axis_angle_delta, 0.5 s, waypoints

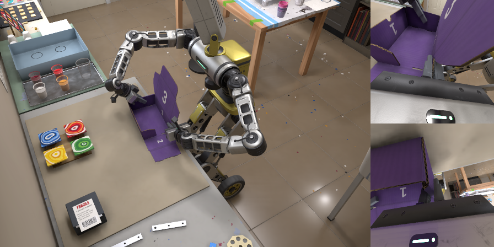R 388 -114 59, -66 3 -75, -4 -100 0, 9. L 341 104 56, -2 -93 -38, -100 3 -2, 3. Base. Camera 783 1088 1196, -33 -61 -72, -88 47 0

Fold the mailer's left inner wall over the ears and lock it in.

right position: 2.5 0.2 0.0; rotation: 0.01 0.20 0.98 3.1; gripper: 0.5
left position: 0.8 -0.3 -0.1; rotation: 0.34 -0.30 0.89 1.7; gripper: 0.0
base: 0.0 0.0 0.0
